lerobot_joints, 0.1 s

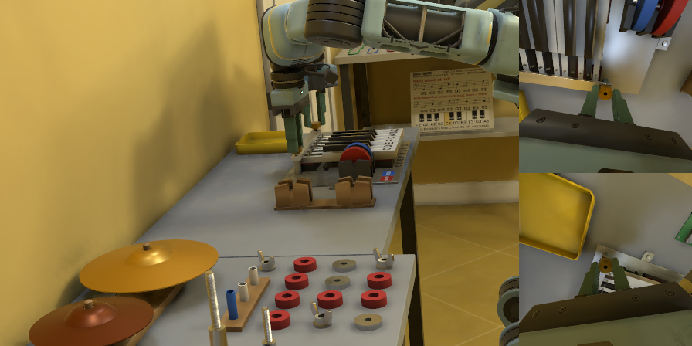R joints 136 31 -104 95 -80 82 -62, 544 -143 62, 1 0 -100, -83 -56 -1, 23. L joints 141 19 -111 90 -72 76 61, 542 74 61, 0 0 -100, 7 100 0, 24. Torso joints 316. Base. Camera 146 1732 468, 27 -93 -26, -96 -25 -11
{"right_j1.pos": 136.2, "right_j2.pos": 31.0, "right_j3.pos": -103.9, "right_j4.pos": 95.2, "right_j5.pos": -79.9, "right_j6.pos": 82.0, "right_j7.pos": -61.5, "right_grip.pos": 21, "left_j1.pos": 141.3, "left_j2.pos": 19.1, "left_j3.pos": -111.3, "left_j4.pos": 89.8, "left_j5.pos": -72.3, "left_j6.pos": 75.6, "left_j7.pos": 61.5, "left_grip.pos": 22, "t1.pos": 316.0, "forward.pos": 0.0, "left.pos": 0.0, "turn_left.pos": 0.0}

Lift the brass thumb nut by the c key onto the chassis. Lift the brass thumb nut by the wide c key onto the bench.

{"right_j1.pos": 135.7, "right_j2.pos": 31.1, "right_j3.pos": -103.0, "right_j4.pos": 95.4, "right_j5.pos": -80.6, "right_j6.pos": 82.7, "right_j7.pos": -89.3, "right_grip.pos": 13, "left_j1.pos": 143.1, "left_j2.pos": 18.3, "left_j3.pos": -113.6, "left_j4.pos": 89.8, "left_j5.pos": -70.9, "left_j6.pos": 74.0, "left_j7.pos": 89.2, "left_grip.pos": 13, "t1.pos": 316.1, "forward.pos": 0.0, "left.pos": 0.0, "turn_left.pos": 0.0}
